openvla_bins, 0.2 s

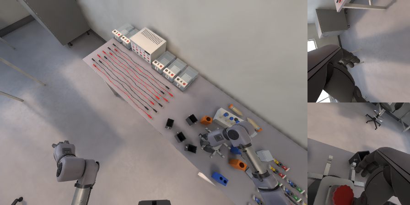R 363 242 744, 16 29 94, -90 44 2, 52, tips 8 15 123, 24 82 126, 5 83 125, -11 41 66, -27 38 59. L -449 276 596, -68 57 46, 24 77 -59, 96, tips 15 12 123, 26 -105 124, 5 -106 125, -16 -106 122, -40 -102 103. Base. Camera 917, 0 -36 -93

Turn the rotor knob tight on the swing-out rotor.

137 132 126 127 122 113 162 130 126 128 128 128 128 128 128 128 128 128 128 128 128 128 128 128 128 128 128 128 255 128 128 128 128 128 128 128 128 128 128 128 128 128 128 128 128 128 128
